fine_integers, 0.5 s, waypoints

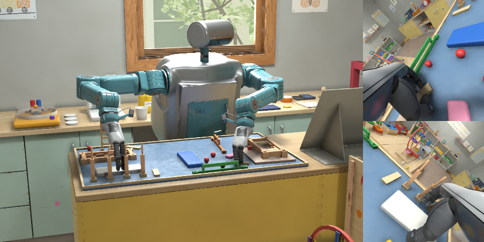R 555 -532 45, 0 0 -100, 99 -13 0, 72, tips 15 4 125, 24 90 126, 7 90 125. L 652 -119 4, -1 0 -100, -81 59 1, 7, tips 18 -30 106, 18 -62 107, 6 -44 73. Base. Camera 2159 -974 591, -89 38 -24, 39 92 -1
55545,-53206,4526,-23619,-20633,-20,7150,1528,389,12461,2377,9034,12569,658,9043,12548,65202,-11857,356,14208,-27965,-67,729,1772,-3050,10570,1796,-6198,10728,628,-4359,7283,0,0,0

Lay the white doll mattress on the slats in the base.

55536,-53236,4590,-23606,-20630,77,7254,1543,320,12460,2384,9074,12573,664,9039,12545,63697,-8897,4963,15341,-27027,94,0,1783,-3670,10365,1894,-5401,10427,632,-4363,6721,-29,-41,-5
